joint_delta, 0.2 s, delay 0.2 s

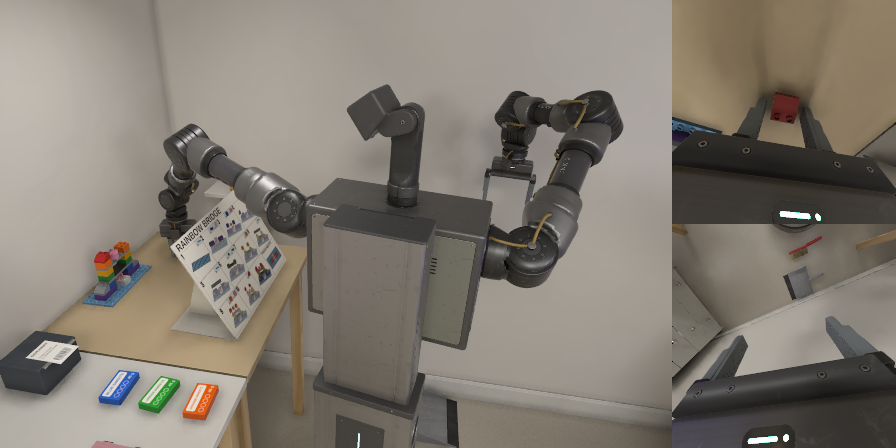R joints 130 18 -122 87 -74 38 153, 563 -205 277, 0 0 -100, 0 100 0, 110. L joints -35 112 -31 73 -25 34 -62, 282 793 16, 0 1 -100, 37 -93 -1, 48. Torso joints 671. Base. Camera -829 -187 833, 84 32 -45, 36 -93 1

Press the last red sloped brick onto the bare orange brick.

L500501500499500502500453
